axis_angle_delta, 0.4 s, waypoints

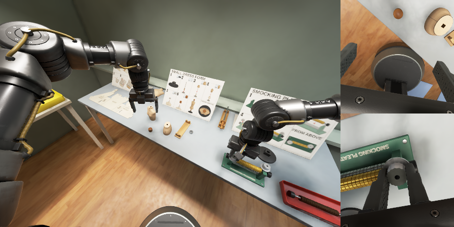R 397 -313 854, 0 0 -100, 52 85 0, 24. L 584 141 989, 0 0 -100, 0 -100 0, 110. Base. Camera 133 1 1399, 72 1 -69, 2 -100 0

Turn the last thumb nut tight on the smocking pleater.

right position: -0.1 0.0 0.0; rotation: 0.00 0.00 -1.00 23.6; gripper: 0.0
left position: 0.0 0.0 0.0
base: 0.0 0.0 0.0
